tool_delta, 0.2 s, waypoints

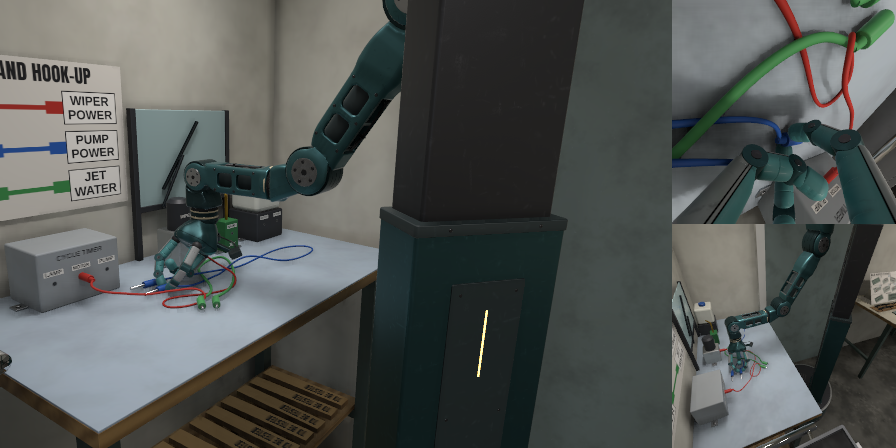R -330 381 936, -38 77 -52, -45 -64 -62, 22, tips 0 29 106, 12 7 150, -12 7 150. Base. Camera 391, 1 24 97, 100 -5 0

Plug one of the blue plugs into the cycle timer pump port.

R500500500500500500485t500500498i484491490m516491489 B500500500
